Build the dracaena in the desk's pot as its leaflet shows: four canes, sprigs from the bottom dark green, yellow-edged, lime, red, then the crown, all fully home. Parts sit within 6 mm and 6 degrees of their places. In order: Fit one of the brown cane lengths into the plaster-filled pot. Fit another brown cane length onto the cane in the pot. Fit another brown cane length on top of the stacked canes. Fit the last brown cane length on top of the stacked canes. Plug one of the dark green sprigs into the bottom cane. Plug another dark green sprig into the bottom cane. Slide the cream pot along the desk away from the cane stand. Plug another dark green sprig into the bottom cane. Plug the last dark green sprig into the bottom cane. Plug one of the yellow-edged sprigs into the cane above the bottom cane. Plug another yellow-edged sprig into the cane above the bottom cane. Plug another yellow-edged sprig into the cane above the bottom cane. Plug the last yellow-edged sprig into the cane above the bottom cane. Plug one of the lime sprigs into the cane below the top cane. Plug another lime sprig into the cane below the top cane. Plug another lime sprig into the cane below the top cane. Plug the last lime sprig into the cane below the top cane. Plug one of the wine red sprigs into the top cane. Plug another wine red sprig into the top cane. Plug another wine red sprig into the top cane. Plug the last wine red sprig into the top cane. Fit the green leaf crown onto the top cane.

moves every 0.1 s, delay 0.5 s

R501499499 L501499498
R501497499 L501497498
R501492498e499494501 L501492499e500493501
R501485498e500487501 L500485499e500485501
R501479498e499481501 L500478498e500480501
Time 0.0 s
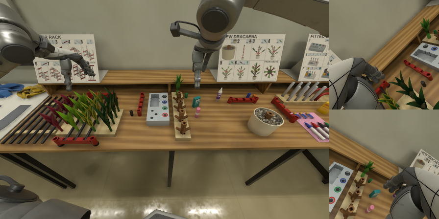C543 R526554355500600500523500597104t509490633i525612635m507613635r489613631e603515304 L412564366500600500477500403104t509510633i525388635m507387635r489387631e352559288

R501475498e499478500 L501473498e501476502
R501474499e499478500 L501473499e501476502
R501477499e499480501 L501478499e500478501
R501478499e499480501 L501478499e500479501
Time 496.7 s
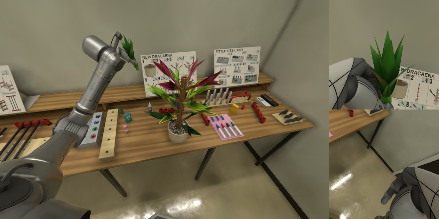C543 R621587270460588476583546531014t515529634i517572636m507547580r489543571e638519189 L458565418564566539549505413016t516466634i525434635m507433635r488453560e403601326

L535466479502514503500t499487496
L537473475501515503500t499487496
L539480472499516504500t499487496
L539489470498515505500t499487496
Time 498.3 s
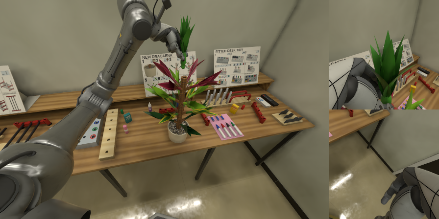C543 R621587270460588476583546531014t515529634i517572636m507547580r489543571e638519189 L516546379558580483472500404016t516466634i525435635m507433635r488453560e429577345

Lt498487496
Lt498487496
Lt498487497
L497498499t498487497
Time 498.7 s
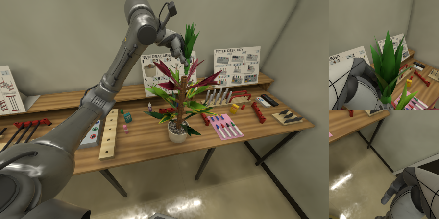C543 R621587270460588476583546531014t515529634i517572636m507547580r489543571e638519189 L519550376556580479469497405016t516466634i525435635m507433635r488453560e431579345

Lt498487496
Lt498487496i500505499
Lt498487496
Lt498488496
Lt498488496
L498500498t498488496
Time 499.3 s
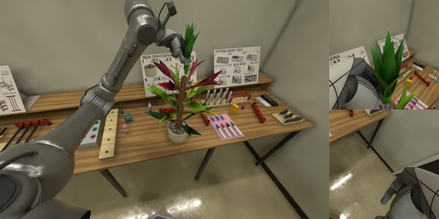C543 R621587270460588476583546531014t515529634i517572636m507547580r489543571e638519189 L519549376556580479469497405016t516466634i525435635m507433635r488453560e431579345

L497502498499501500500t498487496i499505498
L496504497499501501500t498487496
L496504497499501501500t498487496
L497504497499501501500t498487497
L498505498t498488497
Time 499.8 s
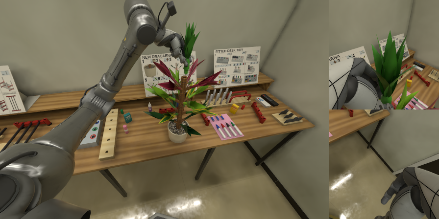C543 R621587270460588476583546531014t515529634i517572636m507547580r489543571e638519189 L519549376556580479469497405016t516466634i526435635m507433635r488453560e431579345

L498507499t498487497
L498508499t498487496
L498508499t498487496
L499509499t498487496
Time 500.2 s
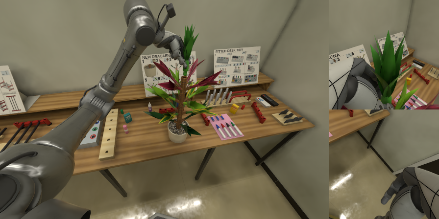C543 R621587270460588476583546531014t515529634i517572636m507547580r489543571e638519189 L518551376555581478468496405016t516466634i526435635m507433635r488453560e430580344

L499509499t498487496
L499508499t498487496
L499506499t498487496
Lt498487496
